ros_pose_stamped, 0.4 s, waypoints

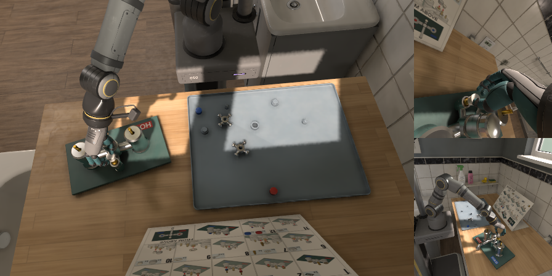R 480 -282 953, 0 0 -100, 84 -54 0, 16, tips 13 26 104, 20 54 105, 5 54 105. Base. Camera 747 -16 1600, -42 0 -91, 7 100 -3
pose: {position: {x: 0.4802, y: -0.2824, z: 0.9534}, orientation: {x: -0.879, y: -0.477, z: -0.003, w: 0.000}}
gripper: {position: 0.0156}
thumb: {thumb_x: 0.0129, thumb_y: 0.0255, thumb_z: 0.1043}
index: {index_x: 0.0200, index_y: 0.0537, index_z: 0.1049}
middle: {middle_x: 0.0053, middle_y: 0.0537, middle_z: 0.1053}
base: {forward: 0.0000, left: 0.0000, turn_left: 0.000}

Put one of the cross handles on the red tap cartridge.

pose: {position: {x: 0.4782, y: -0.2822, z: 0.9674}, orientation: {x: -0.877, y: -0.480, z: 0.000, w: -0.003}}
gripper: {position: 0.0170}
thumb: {thumb_x: 0.0126, thumb_y: 0.0243, thumb_z: 0.1046}
index: {index_x: 0.0199, index_y: 0.0542, index_z: 0.1048}
middle: {middle_x: 0.0052, middle_y: 0.0540, middle_z: 0.1053}
base: {forward: 0.0004, left: 0.0001, turn_left: 0.000}
